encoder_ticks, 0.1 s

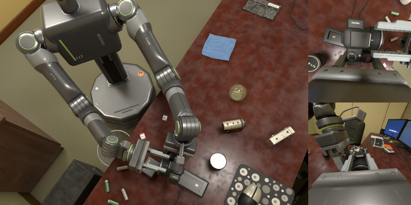R joints 63 -12 52 52 -43 121, 760 171 188, 56 82 -14, 83 -52 21, 41. L joints 69 20 50 37 -104 157, 742 216 131, 22 -32 -92, -57 -81 15, 69. Torso joints 532. Camera 891 199 1008, -42 1 -91, 29 95 -13
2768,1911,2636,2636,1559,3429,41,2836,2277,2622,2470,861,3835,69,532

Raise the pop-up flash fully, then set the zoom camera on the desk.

2796,1908,2576,2661,1590,3400,41,2835,2278,2626,2473,861,3837,55,532
